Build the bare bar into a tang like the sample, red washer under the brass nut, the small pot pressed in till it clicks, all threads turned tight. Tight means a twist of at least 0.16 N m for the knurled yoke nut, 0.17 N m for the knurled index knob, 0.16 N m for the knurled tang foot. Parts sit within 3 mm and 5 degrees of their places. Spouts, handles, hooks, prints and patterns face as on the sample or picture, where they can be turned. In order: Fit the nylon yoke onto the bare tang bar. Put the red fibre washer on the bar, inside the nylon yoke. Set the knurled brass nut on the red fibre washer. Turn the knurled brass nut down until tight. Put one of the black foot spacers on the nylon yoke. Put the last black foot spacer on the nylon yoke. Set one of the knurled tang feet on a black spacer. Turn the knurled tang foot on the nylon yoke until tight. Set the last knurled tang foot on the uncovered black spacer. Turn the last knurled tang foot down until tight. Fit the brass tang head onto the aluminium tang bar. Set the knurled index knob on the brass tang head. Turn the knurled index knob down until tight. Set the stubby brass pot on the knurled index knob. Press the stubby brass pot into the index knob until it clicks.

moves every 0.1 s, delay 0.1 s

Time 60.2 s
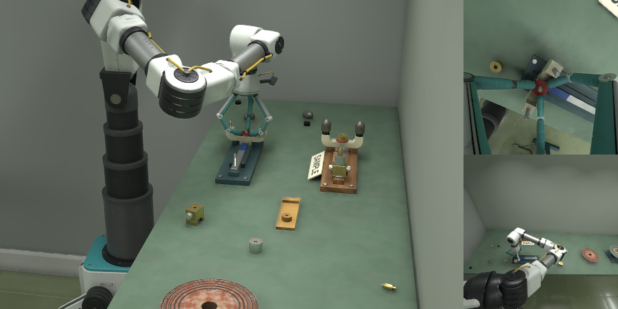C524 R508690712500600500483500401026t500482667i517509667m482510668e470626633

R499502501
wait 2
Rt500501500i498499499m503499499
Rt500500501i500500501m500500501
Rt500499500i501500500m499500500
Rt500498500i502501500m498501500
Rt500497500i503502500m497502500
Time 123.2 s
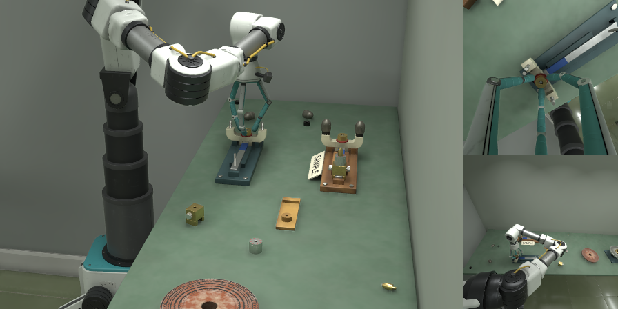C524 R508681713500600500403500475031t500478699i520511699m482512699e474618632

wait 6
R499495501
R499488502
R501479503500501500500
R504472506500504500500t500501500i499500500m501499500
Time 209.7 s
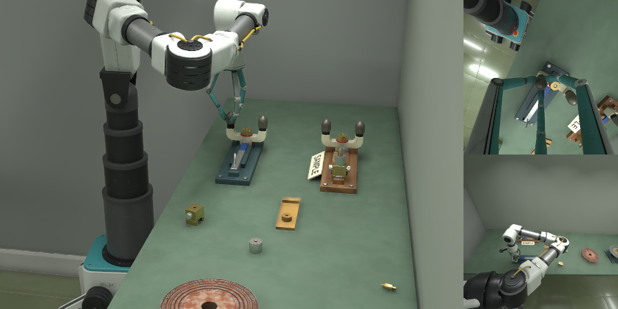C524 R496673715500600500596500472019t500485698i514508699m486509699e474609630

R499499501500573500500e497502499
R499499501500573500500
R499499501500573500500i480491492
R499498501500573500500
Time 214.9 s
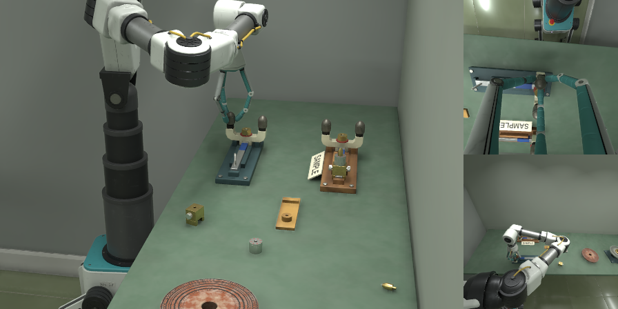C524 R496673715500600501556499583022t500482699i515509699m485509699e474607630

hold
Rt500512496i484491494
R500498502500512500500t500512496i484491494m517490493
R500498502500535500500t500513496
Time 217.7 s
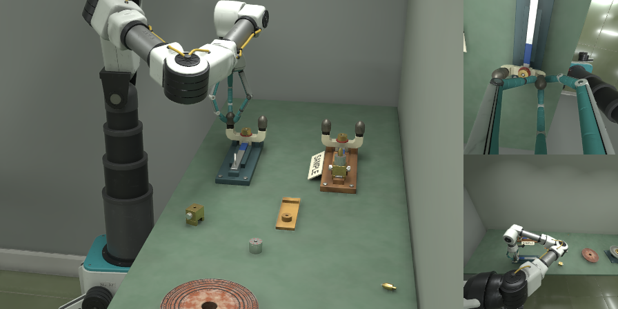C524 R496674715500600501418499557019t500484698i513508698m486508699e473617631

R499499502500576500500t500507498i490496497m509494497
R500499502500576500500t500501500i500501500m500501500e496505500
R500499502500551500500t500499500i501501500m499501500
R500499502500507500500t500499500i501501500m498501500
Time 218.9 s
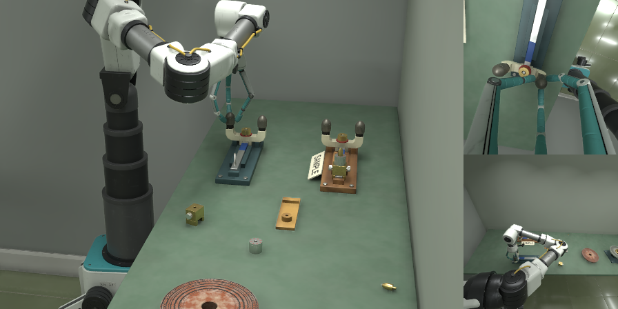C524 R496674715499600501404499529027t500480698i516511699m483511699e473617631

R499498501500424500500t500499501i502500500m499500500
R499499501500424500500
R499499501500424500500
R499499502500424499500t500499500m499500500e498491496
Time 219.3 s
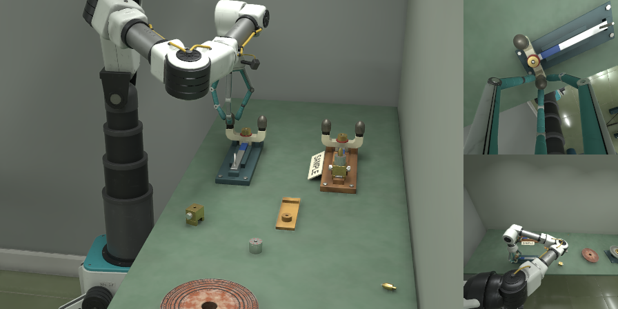C524 R496674715499600500415499448029t500479699i518511699m482511699e474615631

R499499502500424499500i501500500
R499499502500424500500
R499499501500424500500t500499501m499501501
R499499501500424500500
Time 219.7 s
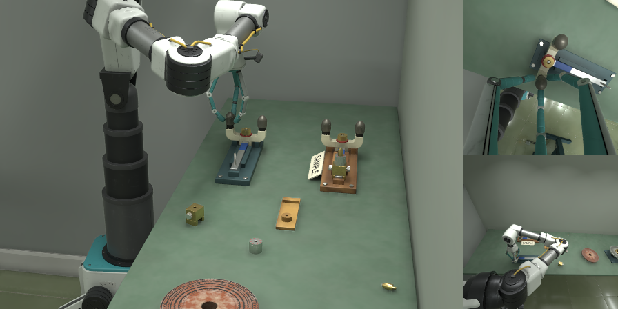C524 R496674715500600500491500400031t500478699i519511699m481511699e474612631

R499499501500424500500
R499499501500424500500
R499499501500424500500e496492495
R499499501500424500500
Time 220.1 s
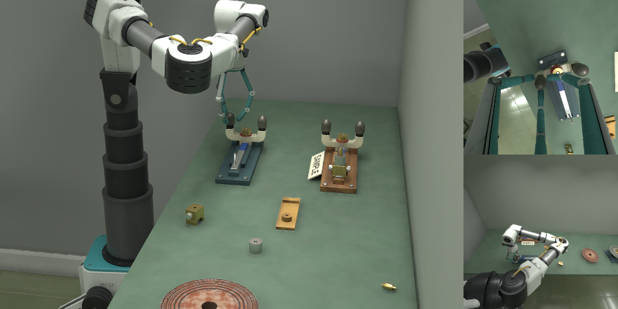C524 R496674715500600500560500420032t500478700i519511699m480512700e474611631

R499499501500425499500
R499499501500425499500
R499499501500424500500
R499499501500424500500
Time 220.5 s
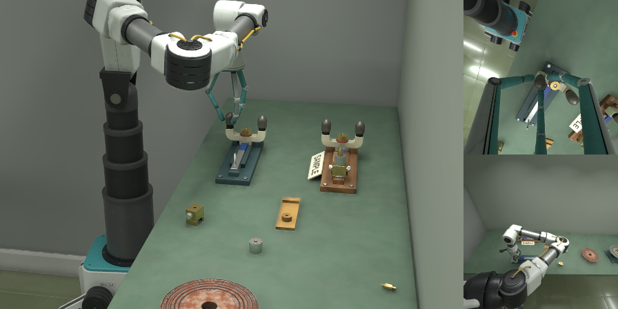C524 R496674715501600500600499490032t500478700i519511699m480512700e474609630

R499499501500424500500t500506500i496498501m505497500
R499499501500424500500e497493497
R499499501500436500500i496498500m505497500
R499499501500459500500t500503498i497498498m503498498
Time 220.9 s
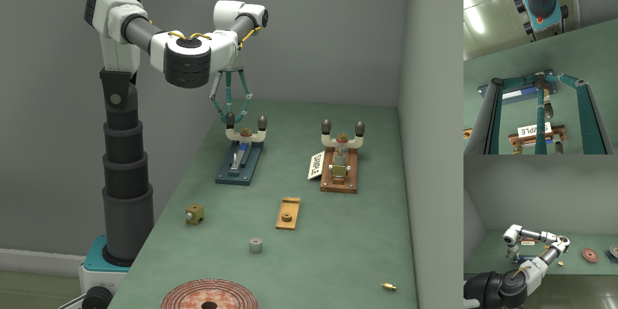C524 R496674715500600501574499567023t500482700i516509700m484509700e474608630

R500498501500480500500t500507497i492495496m508496496
Rt500508497i492494496m509495496
Rt500511496i488492495m514493495
Rt500515495i483489493m518490493
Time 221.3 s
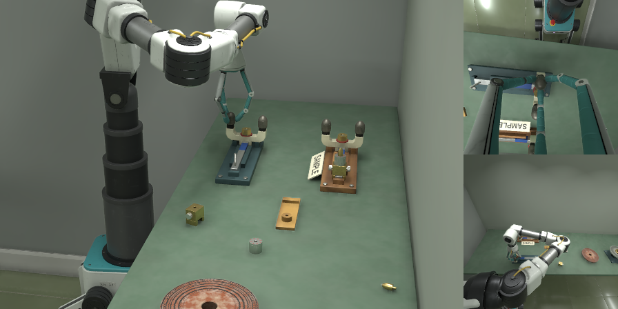C524 R496674715500600501554499584021t500483699i514509699m485508699e474607629

R499499502500504500500i483489493m519489492
R499499502500523500500
R499499502499545500500
R499498502499563500500m518489493
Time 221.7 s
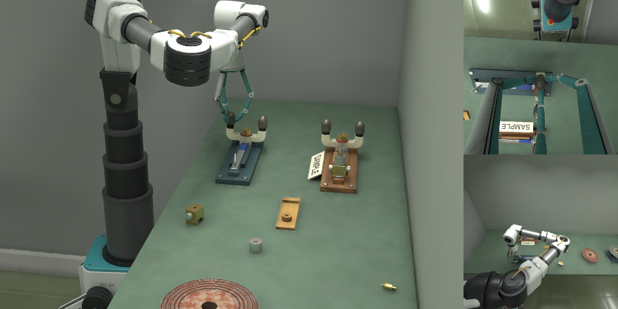C524 R496674715500600501569500572019t500484698i514508698m487509698e474607630

R499498502500572500500
R499498502500575499500
R498498502500576499500e496502497
R499498502500576500500m516487493
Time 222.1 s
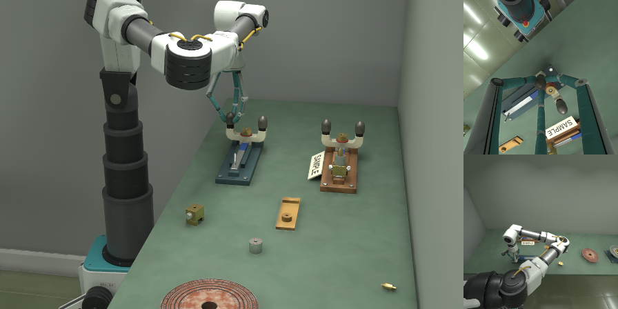C524 R496674715500600500599500511019t500484698i514508698m487509698e474609630

R499498502500576500500
R499498502500576500500
R499498502500576500500
R499498502500576500500
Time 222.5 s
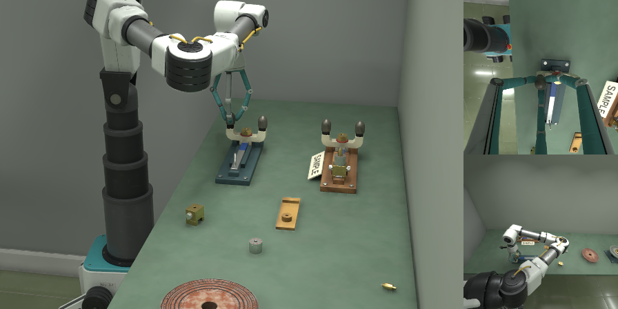C524 R496674715500600500575500434019t500484698i514508698m487509699e474610630

R499498502500576500500
R499498502500576500500e496503498
R499498502500576500500
R499498502500576500500
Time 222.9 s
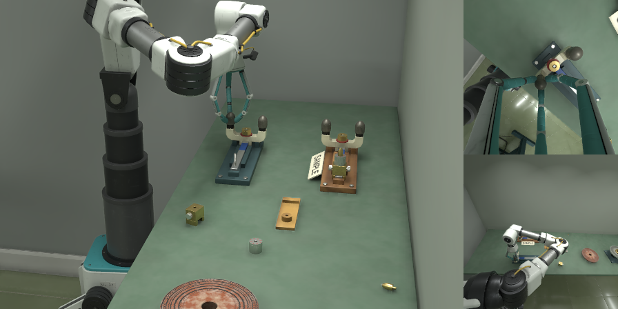C524 R496674715500600500501500400019t500484698i514508698m487509698e474612631

R499498502500576500500
R499498502500576500500i482489493m516486493
R499498502500576500500
R499498502500576500500
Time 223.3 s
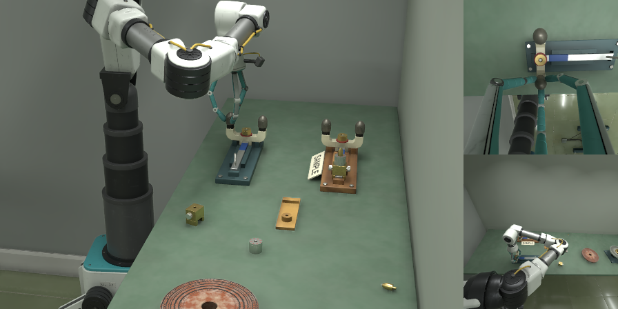C524 R496674715499600500427500432019t500484698i514508699m487509698e474614631

R499498502499576500500e496503497
R499499502499576500500
R499499502499576500500
R499499502500576500500
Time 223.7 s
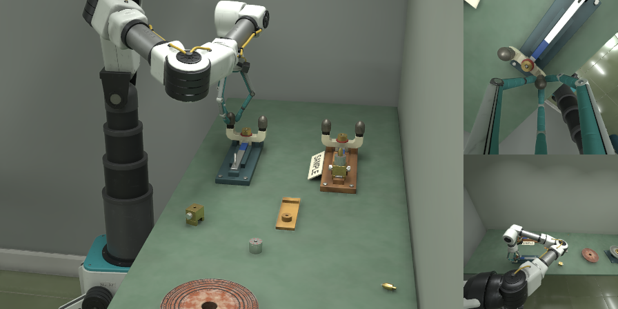C524 R496674715499600500402499519019t500484699i515508699m487509698e473616631

R499498501500576500500m514485493
R499498501500576500500
R499498501500576500500t500511496i486492495m511489495
R499498501500576500500t500504499i496497499m504497499e495504499
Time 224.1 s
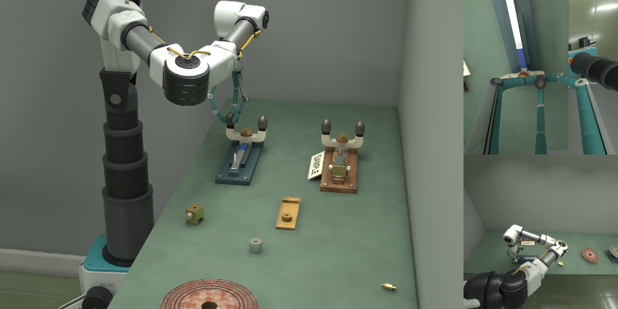C524 R496674715500600501439499579019t500483699i514508698m487508698e473618632

R499499501500569500500t500500499i501500500m500501500
R499499501500530500500t500499500i502501500m500501500
R499499501500485500500t500499500m499501500
R499499501499449500500t500498500i502501500m498501500
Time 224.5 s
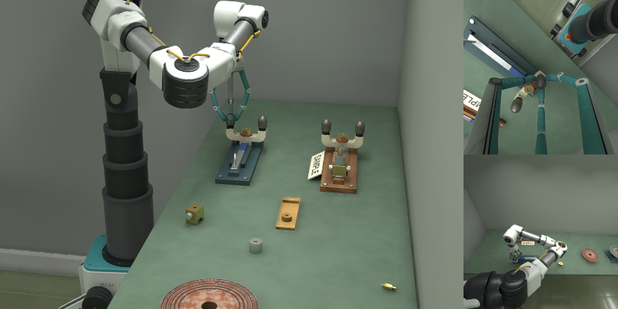C524 R496674715500600501495499600023t500482699i517508699m486510699e472620632

R499498501499432500500i501501500
R499498501500426500500
R499499501500425500500t500499500i501501500m498500500
R499499501500424500500t500498501i501501500m497500500e498490495
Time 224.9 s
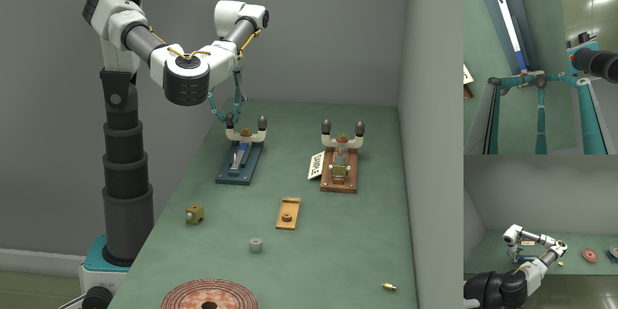C524 R496674715499600500431499572027t500480699i518510699m484511699e473619632

R499499501500424499500
R500499502500424499500i501501500
R499499502500424500500
R499499501500424500500m499500500
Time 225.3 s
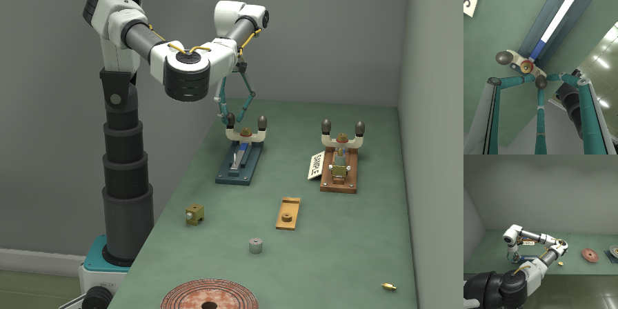C524 R496674715500600500400500498031t500478699i519511699m481511699e473616631

R499499501500424500500
R499499501500424500500
R499499501500424500500e498491496
R499499502500424500500
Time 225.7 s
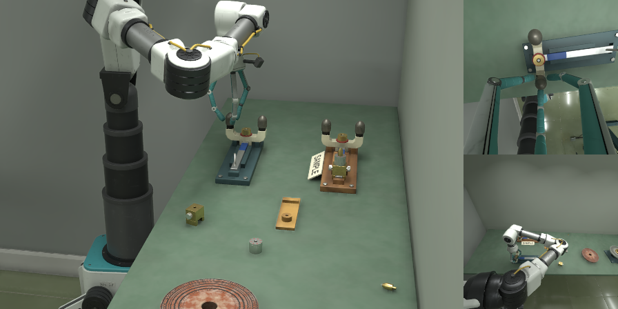C524 R496674715499600500435499424032t500478699i519511699m481511699e474614631

R499499502500424500500
R499499501500424500500
R499499501500424500500
R499499501500424500500
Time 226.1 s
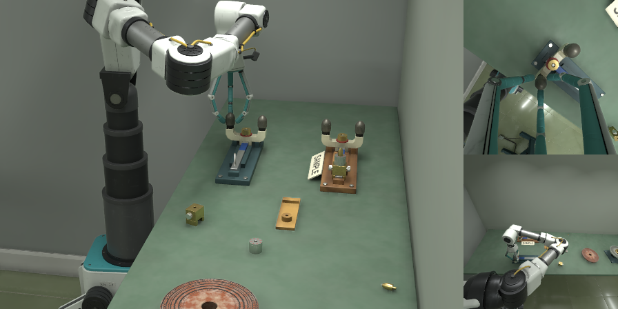C524 R496674715500600499512499401032t500478699i519511699m481511699e474612631

R499499501500424500500
R499499501500424500500e496492495
R499498501500424500500
R499498501500424500500
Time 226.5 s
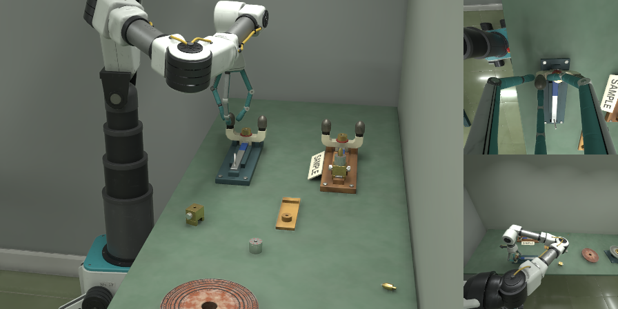C524 R496674715500600500582500442032t500478699i519511699m481511699e474611630

R499499501500424500500
R499499501500424500500
R499499501500425500500t500503500i498499500m502499500
R499499501500424500500t500505500i496498500m504498500
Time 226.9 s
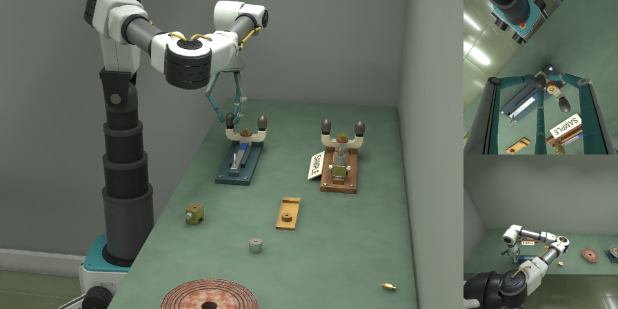C524 R496674715500600500598500522031t500478699i519511699m481511699e474609630

R499499501500428500500t500505500e497492497
R499499501500447500500i496498500m504498500
Rt500504499i496498499m504498499
R499499502500488500500t500509497i490493496m511494496
